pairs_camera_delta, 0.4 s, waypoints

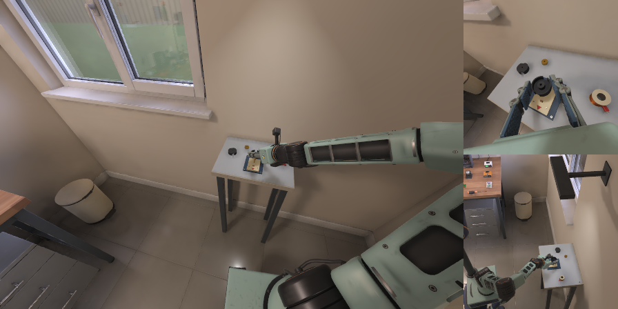R 118 -8 736, -29 -2 96, 92 -26 28, 47. Base. Camera 585, 0 -73 -68

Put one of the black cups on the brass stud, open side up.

position x=+0 y=+6 z=+4 rotation rx=+0.1 ry=+0.7 rz=+0.3 grip=-10 | base forward=+0 left=+0 turn_left=+0.0
